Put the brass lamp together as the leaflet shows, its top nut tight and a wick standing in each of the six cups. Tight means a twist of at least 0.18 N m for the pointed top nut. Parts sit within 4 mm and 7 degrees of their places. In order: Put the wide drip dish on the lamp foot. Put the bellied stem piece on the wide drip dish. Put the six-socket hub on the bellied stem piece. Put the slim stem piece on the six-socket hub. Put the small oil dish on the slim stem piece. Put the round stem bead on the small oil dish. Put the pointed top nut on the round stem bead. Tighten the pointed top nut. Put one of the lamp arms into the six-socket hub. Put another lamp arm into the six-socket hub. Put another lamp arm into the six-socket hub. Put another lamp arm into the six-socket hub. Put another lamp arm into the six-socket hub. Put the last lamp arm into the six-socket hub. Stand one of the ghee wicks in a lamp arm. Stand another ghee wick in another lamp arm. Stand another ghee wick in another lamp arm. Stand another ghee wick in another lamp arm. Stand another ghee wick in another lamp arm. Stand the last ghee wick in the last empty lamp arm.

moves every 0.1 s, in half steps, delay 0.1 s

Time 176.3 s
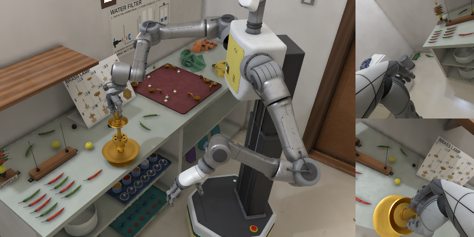C537 R433729565522594473440534572020t515531634i527569635m508565634r489547560e469662643 L510742455500600500595500531104t509510633i525388635m507387635r489387631e617721464

R495498504500506500500t504542480
Rt504542480
Rt504542480m499488494
Rt504542480
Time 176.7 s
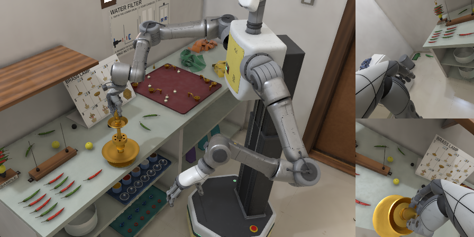C537 R433729565521594473442534574020t515531634i527569635m507564634r489547560e469662643 L510742455500600500595500531104t509510633i525388635m507387635r489387631e617721464

Rt504542480
Rt504542480m499489495
Rt504542480
Rt504542480i495479492
Rt504542480
Rt504542480
Rt504542480
Rt504542480
Rt504542480
Rt504542480
Rt504542480
Rt504542480
Rt504542480
Rt504542480m499490496
Rt504542480
Rt504542480
Rt504542480
Rt504542480
Rt504542480
Rt503542480
Rt503542480m500491496
Rt503542480i498478491
Rt503542480
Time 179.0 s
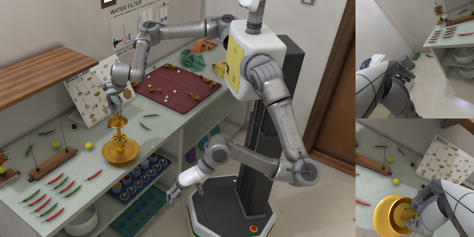C537 R433729565521594473442534574019t515531634i525569635m506563634r489547560e469662643 L510742455500600500595500531104t509510633i525388635m507387635r489387631e617721464

Rt503542480
Rt503542480m500492497
Rt503542480
Rt503542480
Rt503542480
Rt503542480i495478491
R501498502t503542480m499493497
Rt503542480
